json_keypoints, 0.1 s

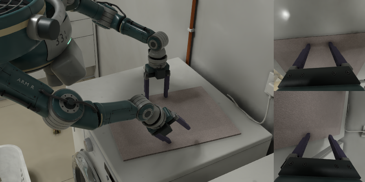R 436 127 46, 39 53 -76, 67 41 62, 66. L 310 332 22, 3 -4 -100, 80 60 0, 66. Camera 551 -658 772, -25 77 -58, 95 31 1
{"right": {"points": [389.3, 63.5, 136.7, 407.1, 109.1, 19.0, 464.6, 144.0, 72.7]}, "left": {"points": [306.3, 337.4, 141.8, 344.5, 358.1, 22.0, 275.5, 306.8, 21.9]}}

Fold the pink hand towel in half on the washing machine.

{"right": {"points": [390.4, 65.3, 134.7, 408.3, 111.0, 17.0, 465.8, 145.8, 70.7]}, "left": {"points": [306.3, 337.4, 138.8, 344.5, 358.1, 19.0, 275.5, 306.8, 18.9]}}
